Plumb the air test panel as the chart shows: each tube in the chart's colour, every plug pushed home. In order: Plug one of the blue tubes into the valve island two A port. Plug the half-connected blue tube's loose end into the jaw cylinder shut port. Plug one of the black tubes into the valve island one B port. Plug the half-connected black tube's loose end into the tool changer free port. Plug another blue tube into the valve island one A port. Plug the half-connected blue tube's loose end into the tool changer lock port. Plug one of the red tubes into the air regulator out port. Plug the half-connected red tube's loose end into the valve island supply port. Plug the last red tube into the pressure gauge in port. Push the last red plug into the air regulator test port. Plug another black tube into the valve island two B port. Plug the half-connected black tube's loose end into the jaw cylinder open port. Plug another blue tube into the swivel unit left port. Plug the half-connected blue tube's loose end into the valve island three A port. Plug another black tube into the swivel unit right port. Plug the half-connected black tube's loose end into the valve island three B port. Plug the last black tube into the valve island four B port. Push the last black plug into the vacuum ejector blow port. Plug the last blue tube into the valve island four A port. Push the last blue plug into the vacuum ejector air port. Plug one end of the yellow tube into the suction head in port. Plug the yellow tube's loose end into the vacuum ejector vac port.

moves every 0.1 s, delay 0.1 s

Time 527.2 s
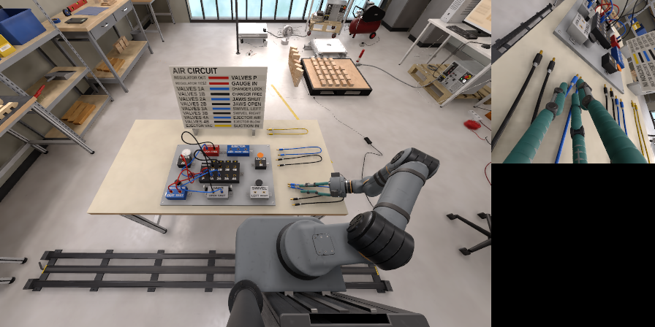C557 R577705345417552521450415513025e631608321 E500557

R485497504
R489502503
R493507502
R497510501
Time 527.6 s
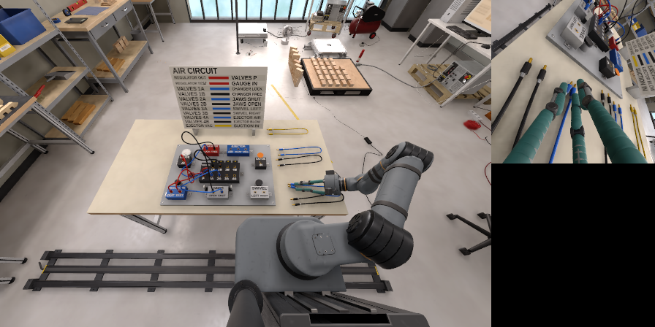C557 R571703347417552521450415513025e627607324 E500557

R500511500
R500510500
R499508499
R499505500
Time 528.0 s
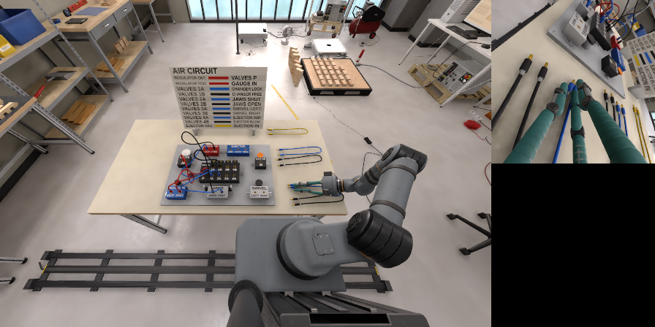C557 R570708348417551522450414513023e627611325 E500557

hold
R499503501500500499474
hold
hold
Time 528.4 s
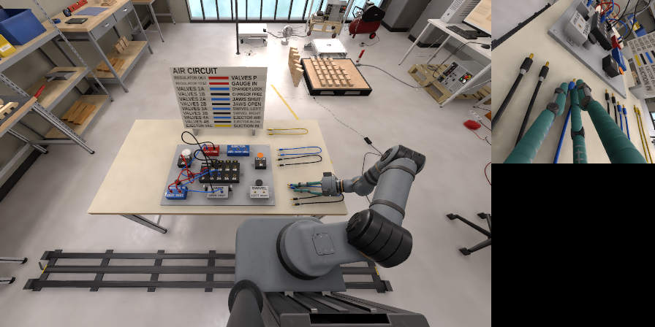C557 R570708347417552521450414513022e627612325 E500557

hold
hold
hold
hold
